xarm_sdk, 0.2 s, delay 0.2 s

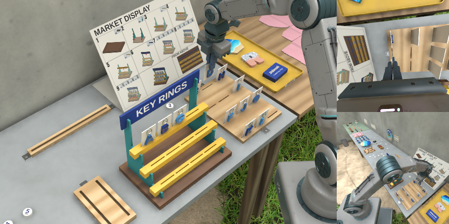R 331 -511 921, 3 -5 -100, -64 77 -6, 3. Base. Camera 516 672 1895, -2 -70 -71, -100 3 0
arm.set_servo_cartesian([330.8, -511.0, 920.8, -176.6, -0.3, -140.3])
arm.set_gripper_position(25)
base.move(0.0, 0.0, 0.0)

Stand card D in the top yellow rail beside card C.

arm.set_servo_cartesian([314.4, -446.8, 992.5, -174.1, 1.5, -140.3])
arm.set_gripper_position(2)
base.move(-0.1, 0.0, 0.0)
